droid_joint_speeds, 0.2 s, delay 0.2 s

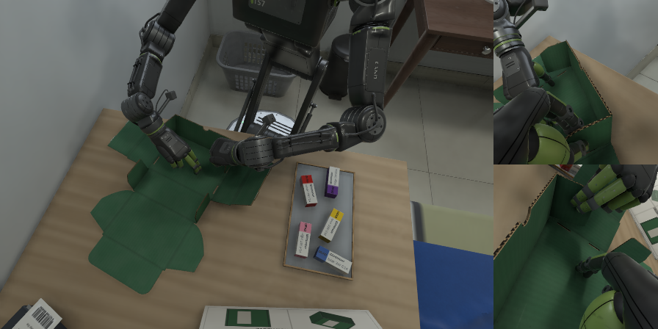R joints 38 25 -40 78 71 -72 -56, 500 -96 15, 3 2 -100, 14 99 3, 96, tips 15 -12 122, 24 106 124, 6 107 125, -10 40 66, -21 39 60. L joints 48 26 -54 85 83 -76 -44, 446 46 66, -13 -1 -99, -2 100 -1, 0, tips 17 -39 124, 23 -52 124, 8 -51 125, -10 -43 56, -22 -42 51. Torso joints 433. Base. Camera 778 271 798, -41 -20 -89, -48 88 2

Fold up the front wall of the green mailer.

[0.00, 0.00, 0.00, 0.00, 0.00, 0.00, 0.00, 0.08, 0.000, 0.000, 0.000, 0.000, 0.000, 0.000, 0.000, 0.000, 0.000, 0.000, 0.000, 0.000, 0.000, 0.000, 0.000, 0.04, -0.07, 0.00, -0.20, 0.05, -0.05, -0.09, 1.00, 0.000, 0.000, 0.000, 0.000, 0.000, 0.000, 0.000, 0.000, 0.000, 0.000, 0.000, 0.000, 0.000, 0.000, 0.000, 0.000, 0.000, 0.000, 0.00]
